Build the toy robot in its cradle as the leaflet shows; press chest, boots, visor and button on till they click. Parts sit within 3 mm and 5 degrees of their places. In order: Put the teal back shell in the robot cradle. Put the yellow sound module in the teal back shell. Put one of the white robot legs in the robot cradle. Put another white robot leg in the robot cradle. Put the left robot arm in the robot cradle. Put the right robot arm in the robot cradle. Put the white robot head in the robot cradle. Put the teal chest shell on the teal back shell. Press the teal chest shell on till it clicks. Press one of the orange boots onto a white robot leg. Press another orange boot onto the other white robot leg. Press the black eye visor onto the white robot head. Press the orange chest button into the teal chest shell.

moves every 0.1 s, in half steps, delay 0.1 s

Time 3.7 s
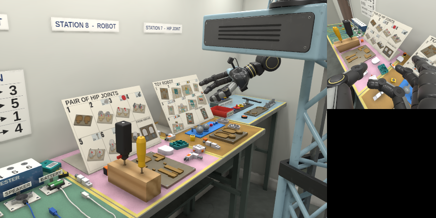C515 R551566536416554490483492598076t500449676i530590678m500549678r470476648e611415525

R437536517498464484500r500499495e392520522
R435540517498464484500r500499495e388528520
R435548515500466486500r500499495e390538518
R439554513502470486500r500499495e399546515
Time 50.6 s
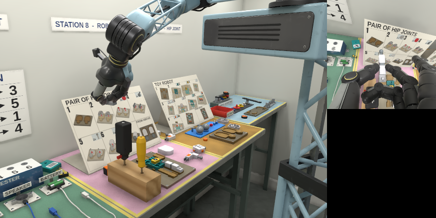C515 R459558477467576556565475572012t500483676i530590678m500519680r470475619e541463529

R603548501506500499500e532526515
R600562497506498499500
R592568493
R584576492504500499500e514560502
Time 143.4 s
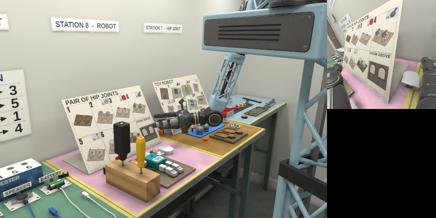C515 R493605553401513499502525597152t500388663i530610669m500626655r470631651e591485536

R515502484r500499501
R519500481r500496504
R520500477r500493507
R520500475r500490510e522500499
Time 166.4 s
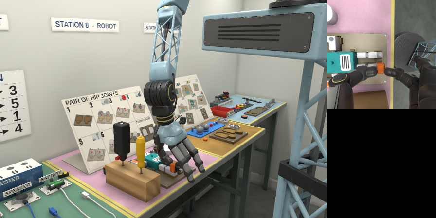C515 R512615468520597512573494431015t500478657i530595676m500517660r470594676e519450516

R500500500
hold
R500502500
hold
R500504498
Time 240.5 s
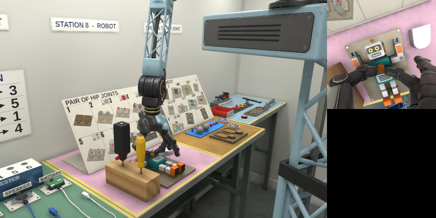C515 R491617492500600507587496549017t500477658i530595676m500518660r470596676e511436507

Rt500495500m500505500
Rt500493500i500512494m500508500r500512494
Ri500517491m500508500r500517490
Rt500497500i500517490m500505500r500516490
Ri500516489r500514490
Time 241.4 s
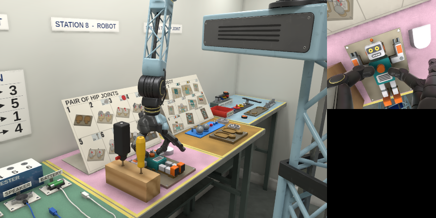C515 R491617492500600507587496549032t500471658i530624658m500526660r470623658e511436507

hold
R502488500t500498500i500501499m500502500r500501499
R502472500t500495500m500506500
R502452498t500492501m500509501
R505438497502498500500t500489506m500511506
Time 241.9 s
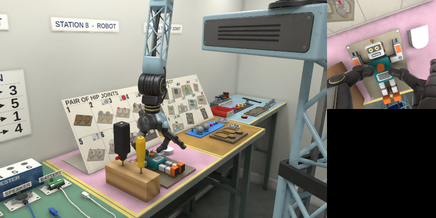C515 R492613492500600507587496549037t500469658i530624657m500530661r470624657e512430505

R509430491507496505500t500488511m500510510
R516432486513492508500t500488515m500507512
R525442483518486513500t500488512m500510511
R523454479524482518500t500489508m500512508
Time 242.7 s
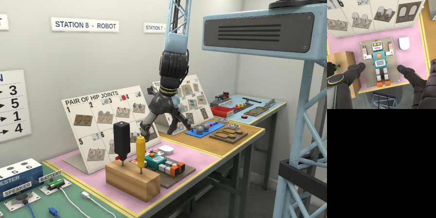C515 R499591486479593530578497563094t500440676i530625657m500557678r470625657e530426516

R523494479522484526500t500489500m500512500
R523498479521486523500t500487500m500512500
R521502483517488521500t500488500m500511500
R516504484513488518500t500489500m500511500
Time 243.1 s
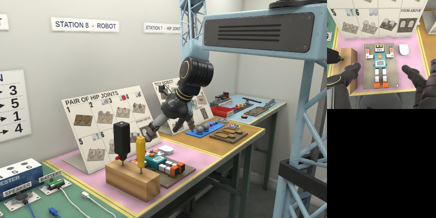C515 R503589481461583540570499571121t500427676i530625657m500572678r470625657e533441522

R516508488512492516500t500490500m500511500
R514508490510494514500t500487500m500511500
R512510490507496509500t500491501m500510500
R507510493
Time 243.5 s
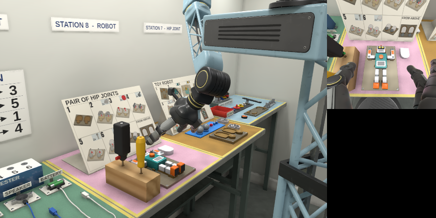C515 R506590479450575543566500575150t500413676i530625657m500586678r470625657e533452524

R505506497502498502500t500496500
Rt500497499
hold
hold
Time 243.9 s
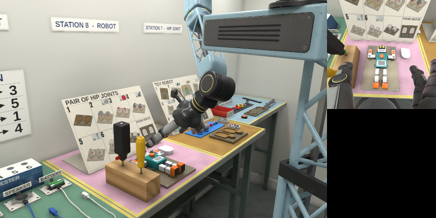C515 R506591478449574544565500576152t500408676i530625657m500591678r470625657e533454524

hold
hold
hold
hold
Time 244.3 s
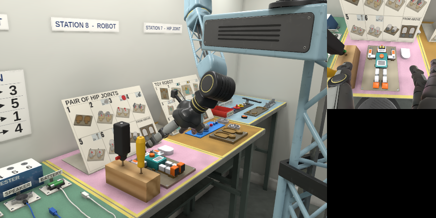C515 R506591478449574544565500576152t500407676i530625657m500591678r470625657e533454524

hold
hold
hold
hold
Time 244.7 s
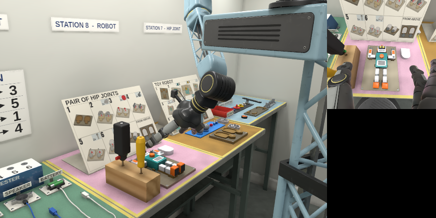C515 R506591478449574544565500576152t500407676i530625657m500591678r470625657e533454524

done
